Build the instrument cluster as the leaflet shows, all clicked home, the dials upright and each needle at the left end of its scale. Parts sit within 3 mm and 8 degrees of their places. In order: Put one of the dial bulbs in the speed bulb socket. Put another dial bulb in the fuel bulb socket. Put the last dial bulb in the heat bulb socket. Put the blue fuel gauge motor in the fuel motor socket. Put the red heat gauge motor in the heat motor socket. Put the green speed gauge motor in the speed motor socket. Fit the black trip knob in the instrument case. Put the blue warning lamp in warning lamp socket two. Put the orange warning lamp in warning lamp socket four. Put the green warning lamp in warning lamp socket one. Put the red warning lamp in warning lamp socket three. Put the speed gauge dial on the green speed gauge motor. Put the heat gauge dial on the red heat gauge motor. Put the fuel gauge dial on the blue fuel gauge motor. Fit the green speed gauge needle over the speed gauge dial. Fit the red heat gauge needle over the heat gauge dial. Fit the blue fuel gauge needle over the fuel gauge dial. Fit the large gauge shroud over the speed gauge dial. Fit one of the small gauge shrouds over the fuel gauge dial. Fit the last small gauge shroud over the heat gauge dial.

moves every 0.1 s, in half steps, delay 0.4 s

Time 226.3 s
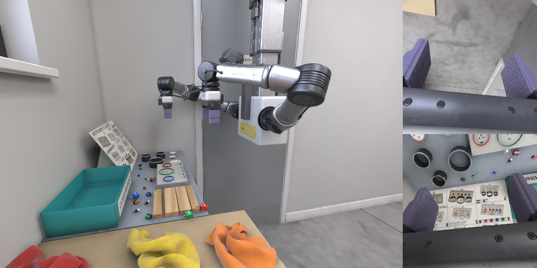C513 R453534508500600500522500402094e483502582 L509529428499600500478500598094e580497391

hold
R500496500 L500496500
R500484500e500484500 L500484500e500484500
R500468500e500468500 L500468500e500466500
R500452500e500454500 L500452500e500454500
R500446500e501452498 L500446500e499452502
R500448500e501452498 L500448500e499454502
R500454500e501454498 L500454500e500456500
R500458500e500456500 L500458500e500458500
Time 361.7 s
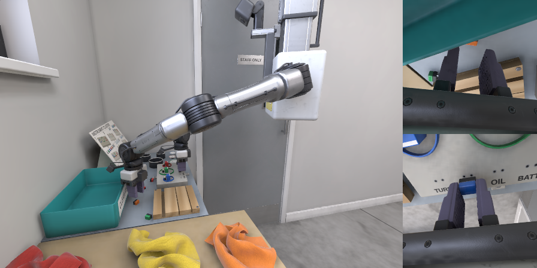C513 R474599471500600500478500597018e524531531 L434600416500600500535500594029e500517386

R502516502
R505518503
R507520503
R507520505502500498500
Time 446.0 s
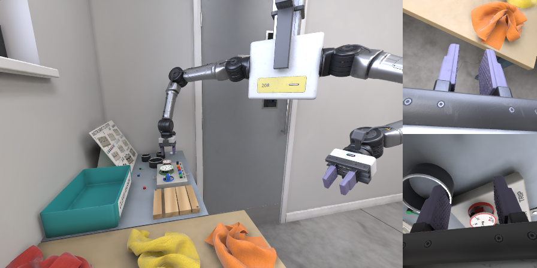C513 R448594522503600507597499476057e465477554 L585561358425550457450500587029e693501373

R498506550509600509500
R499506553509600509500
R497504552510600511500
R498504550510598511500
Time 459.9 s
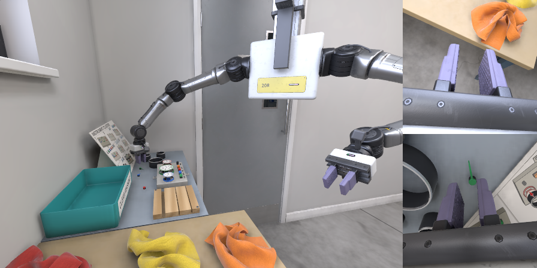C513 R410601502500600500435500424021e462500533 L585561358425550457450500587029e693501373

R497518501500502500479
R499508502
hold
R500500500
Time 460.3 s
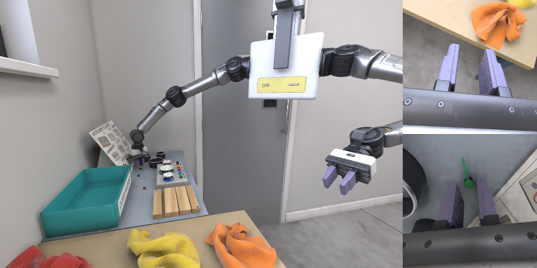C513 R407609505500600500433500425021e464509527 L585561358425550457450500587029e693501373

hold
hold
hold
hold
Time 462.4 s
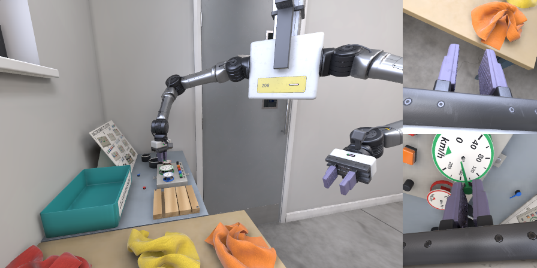C513 R449590480500600500433500426011e461490541 L585561358425550457450500587029e693501373

hold
R498500499
hold
hold
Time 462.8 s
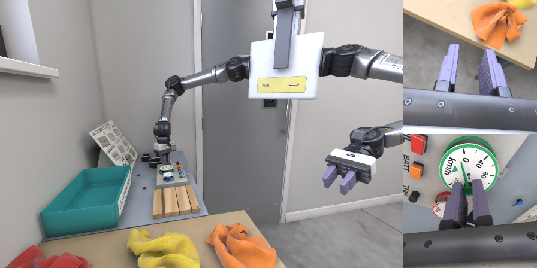C513 R451592479500600500433500426011e461491539 L585561358425550457450500587029e693501373

R501504498
R502506496
R502510496
R501512498
R500512500
R500512500
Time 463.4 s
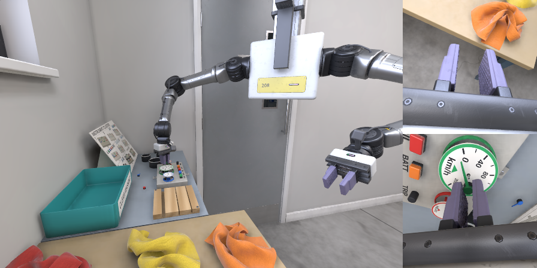C513 R451593479500600500433500426011e461491539 L585561358425550457450500587029e693501373

R500512500
R500512500
R502510501
R504510502
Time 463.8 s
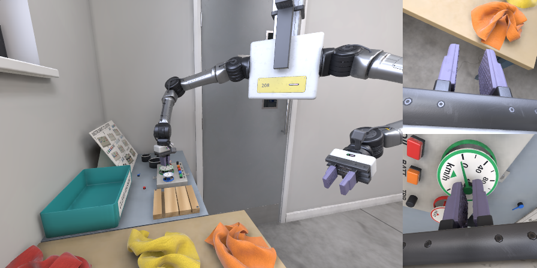C513 R451595479500600500433500426011e461493537 L585561358425550457450500587029e693501373

R508514502
R510518503
R512524503
R513528504
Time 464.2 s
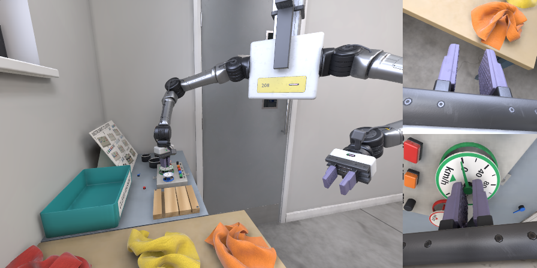C513 R451597479500600500433500426011e461494537 L585561358425550457450500587029e693501373

R515530505
R518534504
R504504500
hold
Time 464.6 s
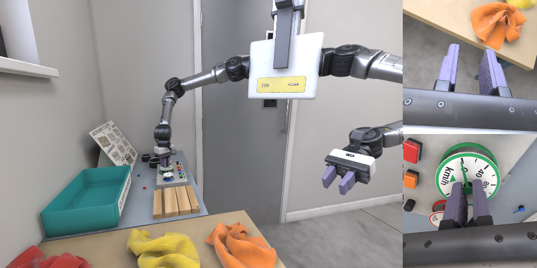C513 R451597479499600499433499426011e461494537 L585561358425550457450500587029e693501374

hold
hold
hold
hold
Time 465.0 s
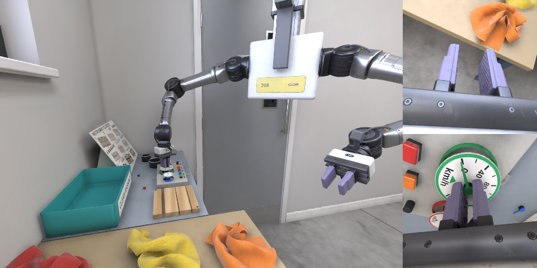C513 R451597479499600499433499426011e461494537 L585562358425550457450500587029e693501374

R502502501
R502500501
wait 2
R502500501500500500510
R502500501500500500509
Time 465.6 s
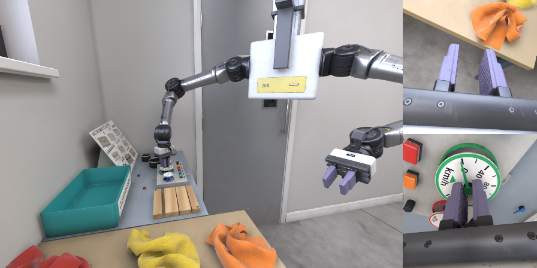C513 R451597479500600500433499426011e461494537 L585561358425550457450500587029e693501373

hold
hold
hold
hold
R500496500
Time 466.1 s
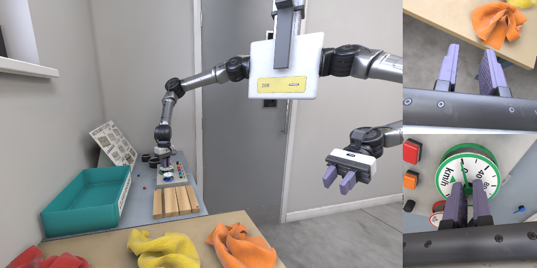C513 R451597479499600500433499426020e461494537 L585561358425550457450500587029e693501373

R500488500
R497476496500494500500
R495466491500484500500
R489470481500460500500
R482486469501434498500
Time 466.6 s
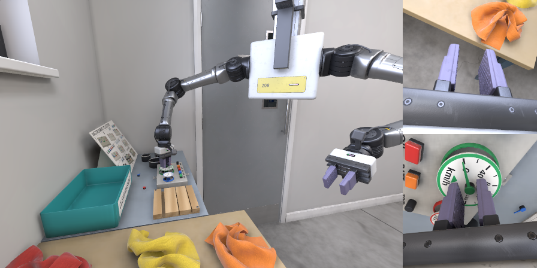C513 R451596479499600500433499426020e461494538 L585561358425550457450500587029e693501373

R478500458501414498500
R476506453500402500500
R474510452500396500500
R472512451500396500500e494520453
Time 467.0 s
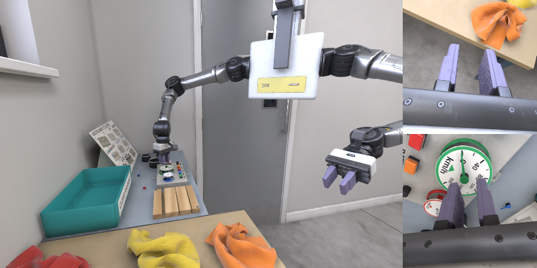C513 R449591475500600500455500411020e460492537 L585561358425550457450500587029e693501373

R472510451500394500500e495518451
R472510451500394500500e497518452
R473512454500396500500e498518453
R474512452500396500500
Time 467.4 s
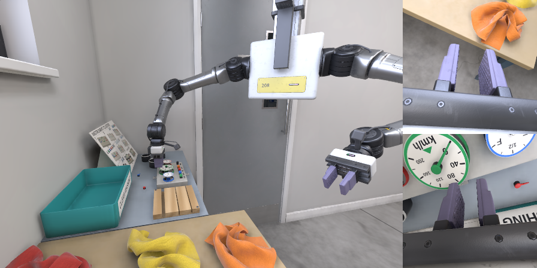C513 R445592467500600500514500401020e460496531 L585561358425550457450500587029e693501373

R472510451500394500500
R472510451500394500500
R475512455500402500500
R479516461500416500500
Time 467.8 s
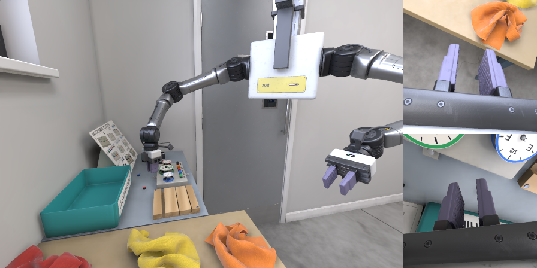C513 R439595456500600500583500444020e459501519 L585561358425550457450500587029e693501374

R484518472499438502500
R492518485499466502500
R497514496500486500500
hold
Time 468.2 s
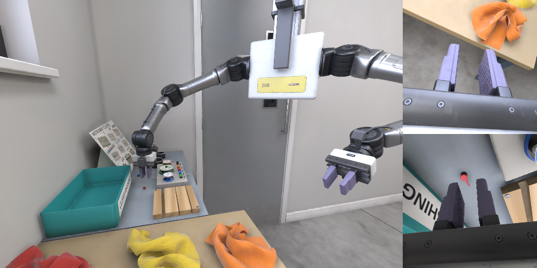C513 R434598446501600501600499509020e460505508 L585561358425550457450500587029e693501374

hold
hold
hold
R498514499
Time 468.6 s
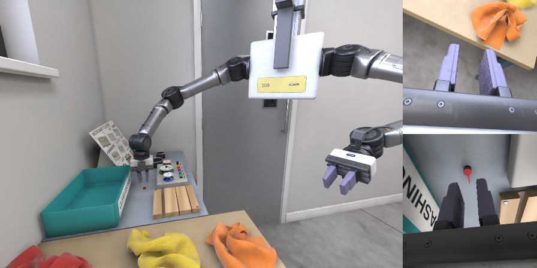C513 R433600444501600500597499525020e461508505 L585561358425550457450500587029e693501374

R496528498499502502500
R499542497499504502500
R501546498
R501536498e510518478
R498522499500500500480
R497508501
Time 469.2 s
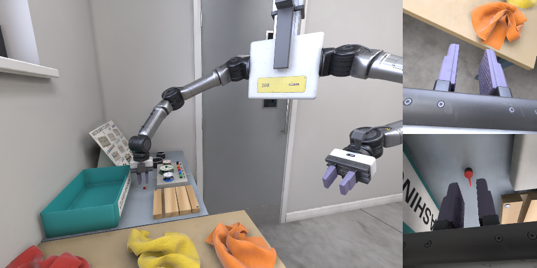C513 R432604444500600500597500524020e463511503 L585561358425550457450500587029e693501374

R500504500
hold
hold
hold
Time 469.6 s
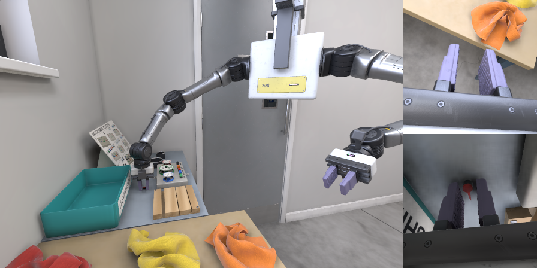C513 R432610444500600500597500523020e465513500 L585561358425550457450500587029e693501373

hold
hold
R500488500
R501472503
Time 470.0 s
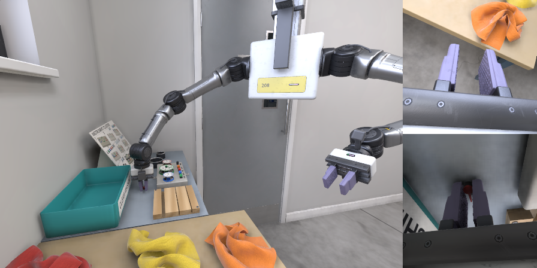C513 R432610444500600500597500523011e465514499 L585561358425550457450500587029e693501373

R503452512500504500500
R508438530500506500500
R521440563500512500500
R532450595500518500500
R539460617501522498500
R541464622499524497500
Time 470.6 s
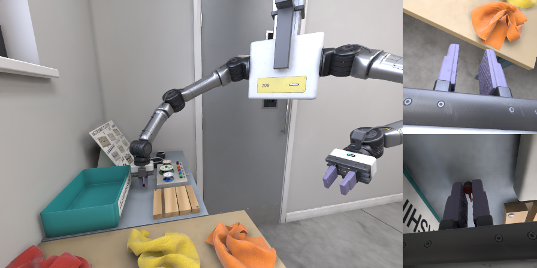C513 R433604445499600500598501521011e461508507 L585561358425550457450500587029e693501373

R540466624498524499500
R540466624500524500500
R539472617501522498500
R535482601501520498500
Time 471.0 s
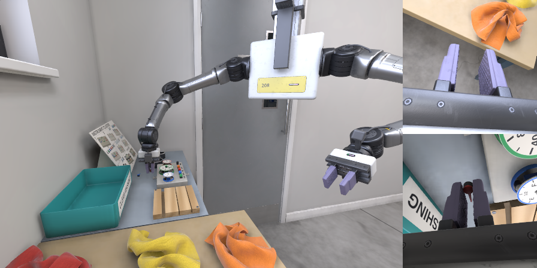C513 R438594462499600500599501511012e459499523 L585561358425550457450500587029e693501373

R523506571501514498500
R512526539500508500500
R505532513
R503526504
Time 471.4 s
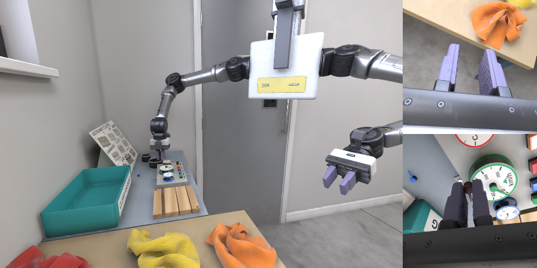C513 R447587489499600500600501492011e462482547 L585561358425550457450500587029e693501373

hold
R499504502
hold
hold
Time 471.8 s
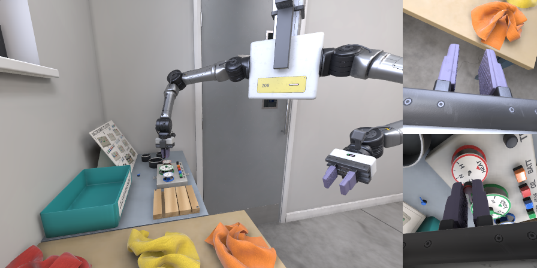C513 R449591497499600500599501487011e463483548 L585561358425550457450500587029e693501373

hold
R499504497500502500500
R497506496
R497510496500502500500
R498512499
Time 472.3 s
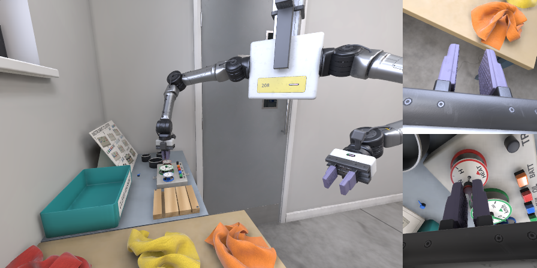C513 R449593497499600500599501487011e463483547 L585561358425550457450500587029e693501373

R500512500
R500512500
R500512500
R502512501
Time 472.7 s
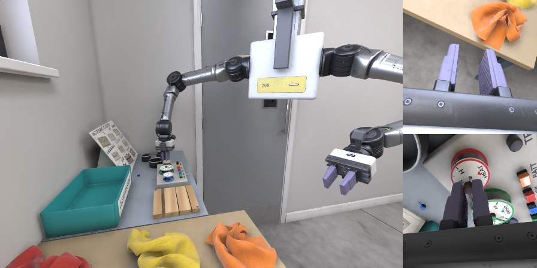C513 R449594496499600500599501486011e462485546 L585561358425550457450500587029e693501373

R504512500
R504512500
R507516499
R509522500
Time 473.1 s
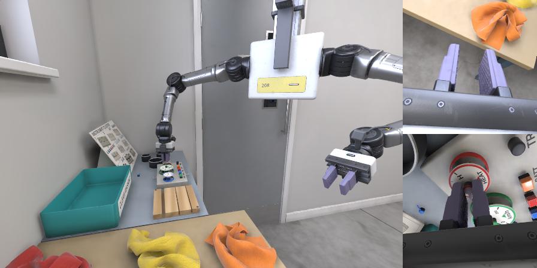C513 R449596497499600500599501486011e462486546 L585561358425550457450500587029e693501373

R511526501
R515528501
R516532499e496514485
R518536500
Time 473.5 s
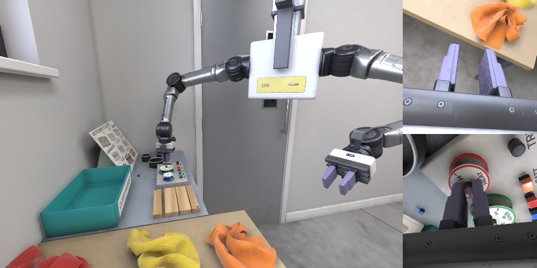C513 R449597497499600500599501486011e462487545 L585561358425550457450500587029e693501374

R505502498 L507500499
R504500500
R503500499
hold
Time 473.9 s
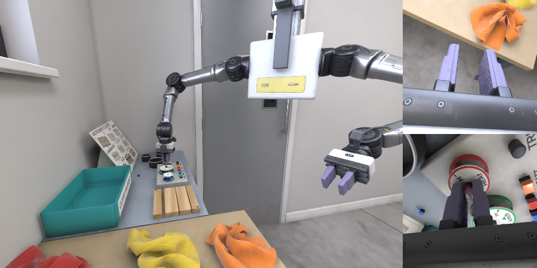C513 R449597497498600500599502486011e462487544 L584562358425550457450500587029e693501374

hold
hold
R501500498
hold
